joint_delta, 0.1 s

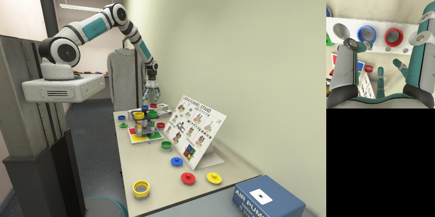R joints -52 50 86 0 44 66, 437 475 160, 0 -1 -100, 97 -25 0, 70, tips 0 -43 147, 112 -36 130, 25 35 147, -25 35 147, -113 -36 129. Torso joints 865. Base. Camera 442 -684 473, 7 94 -32, 100 -7 2

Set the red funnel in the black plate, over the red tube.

R484563411497523488499t500500500i502499498m499499500r500500500l500500500 B500500500
